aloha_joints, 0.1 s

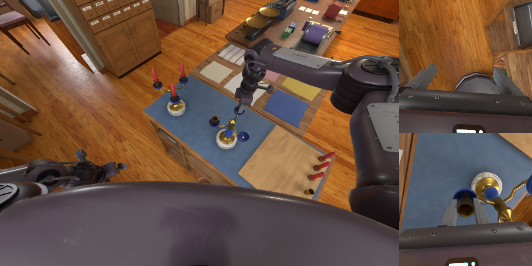R joints 89 20 -109 60 -73 9 47, 595 -163 974, -1 -1 -100, -100 9 1, 29. L joints 48 107 -104 137 -24 -40 -48, 233 393 922, 25 18 -95, 57 -82 -1, 110. Torso joints 849. Base. Camera 121 6 1542, 48 4 -88, 8 -100 0
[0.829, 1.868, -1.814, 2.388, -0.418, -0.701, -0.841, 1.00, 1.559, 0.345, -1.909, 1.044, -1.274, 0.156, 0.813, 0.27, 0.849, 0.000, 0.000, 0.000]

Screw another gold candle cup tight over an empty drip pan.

[0.823, 1.868, -1.809, 2.388, -0.416, -0.700, -0.840, 1.00, 1.574, 0.347, -1.937, 1.061, -1.253, 0.178, 1.158, 0.01, 0.849, 0.000, 0.000, 0.000]
